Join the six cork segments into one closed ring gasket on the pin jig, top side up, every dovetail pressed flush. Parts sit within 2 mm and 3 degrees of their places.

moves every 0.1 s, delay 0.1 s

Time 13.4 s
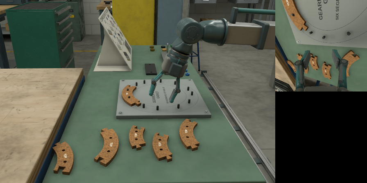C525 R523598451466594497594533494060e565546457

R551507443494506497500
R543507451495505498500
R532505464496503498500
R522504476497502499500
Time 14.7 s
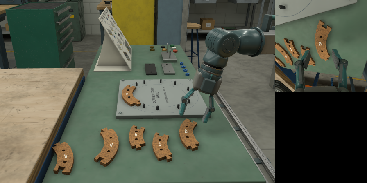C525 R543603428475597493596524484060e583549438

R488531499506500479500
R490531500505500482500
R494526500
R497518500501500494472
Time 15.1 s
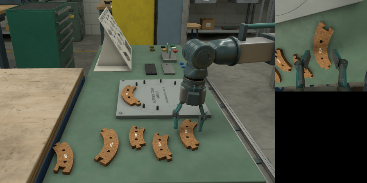C525 R539614428498600500599502485060e564557434

R499510500
hold
hold
hold
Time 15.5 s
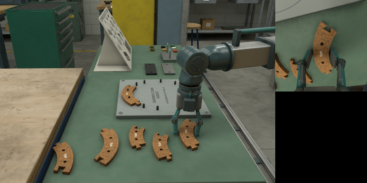C525 R538616428501600500599499485043e562559434

hold
hold
hold
R500492500
R500483501500498501500
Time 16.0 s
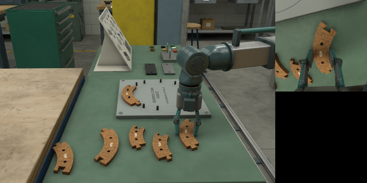C525 R538616428500600500599500485042e562558434

R501470504500493501500
R501461509500485503500
R501456516500473509500
R502455523500462515500
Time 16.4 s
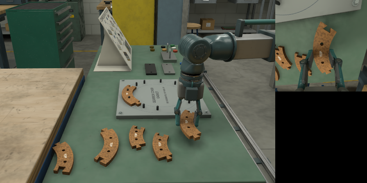C525 R538606429498600500600502495042e563552435

R503464529503451521500
R503475532507444523500
R503487535511441520500
R503494535515440515500
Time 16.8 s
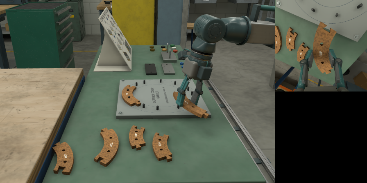C525 R540594440475597496579523556042e578542447

R504497536518440509500
R504499536520440504500
R505500537520440498500
R506503537520440491500
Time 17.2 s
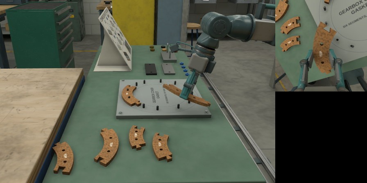C525 R541594451470595496531514594042e583542455

R506507536517440484500
R506512534514442479500
R506519530509448480500
R505525525505457484500
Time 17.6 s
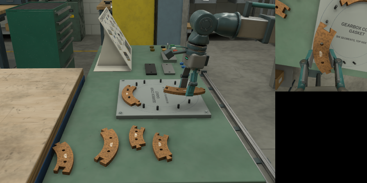C525 R543597464491600500458497591042e573543465

R504527517502470490500
R502526510501482495500
R501520504501491498500
R500514502
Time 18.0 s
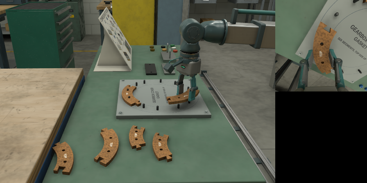C525 R544605468500600500436500577042e569549468

R500507501
R500503500
hold
hold
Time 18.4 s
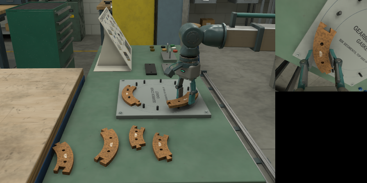C525 R544608468500600501434499575042e569552468

hold
R499502501
R499504502
R499506502
R499506501
R500506500
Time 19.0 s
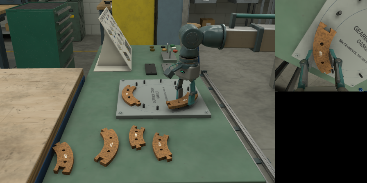C525 R544609469500600501434499575042e568553469

R500506500
R500507500
R500507500
R500506500
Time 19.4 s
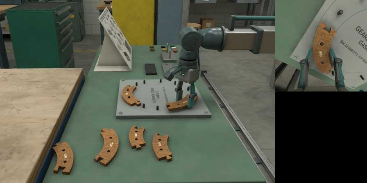C525 R544611469500600501434499575042e568555469

R500506500
hold
hold
R500502500500500501510
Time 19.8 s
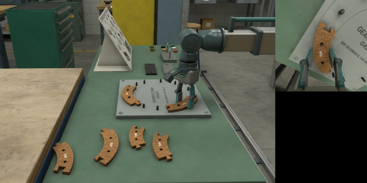C525 R544612469500600501434500575042e568556469

R500501500
hold
R500499500500500500500
hold
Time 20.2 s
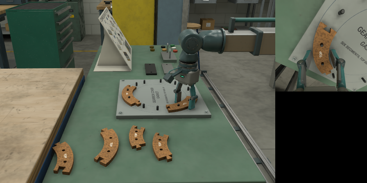C525 R544613469499600501434499575052e569556469

hold
hold
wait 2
R500493500
R500484499
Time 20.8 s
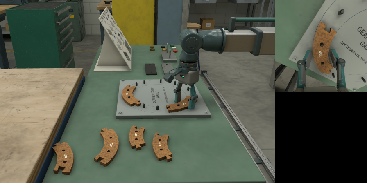C525 R544612469500600501434499575052e569555469

R498472495500497502500
R495464488500494505500
R490465475500489510500
R485471462500483516500
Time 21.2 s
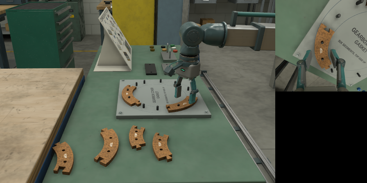C525 R543605467498600501432498574052e569549467

R479483448500477520500
R475492437501472521500
R473500431502469518500
R472504428503468514500
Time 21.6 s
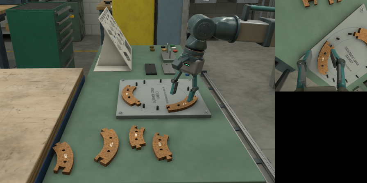C525 R537598452478598498419483556052e574544456

R472506427504468509500
R473507428505469506500
R476508434506472504500
R480507444505476503500
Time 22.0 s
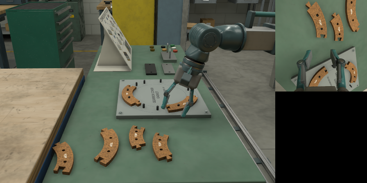C525 R527599426467594492407469519052e568548434

R485505459504482502500
R490503472502488501500
R494502485501493500500
hold
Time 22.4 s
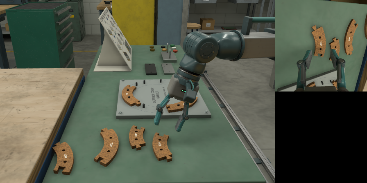C525 R522601412467594490406467498052e564549425

hold
hold
R500500500
hold
R499501500501500498500
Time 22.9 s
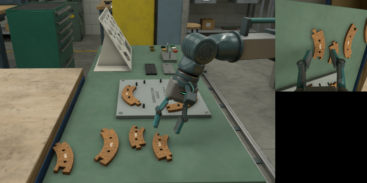C525 R521601411468594490406467496052e563549425

R497503500502501494500
R494508499504502487500
R490514499506503480500
R488520499507504477500
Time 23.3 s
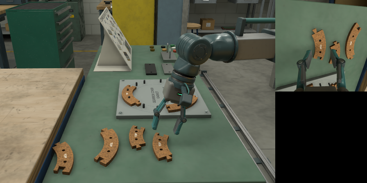C525 R520604411479598493402479497052e555549422

R489525499506504478500
R493527500505503484500
R497526500
R499521500
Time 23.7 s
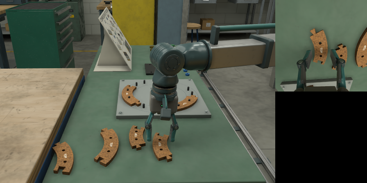C525 R517611411498600500400498500052e543553419

R500515500500500499500
R500509500500500500480
hold
hold
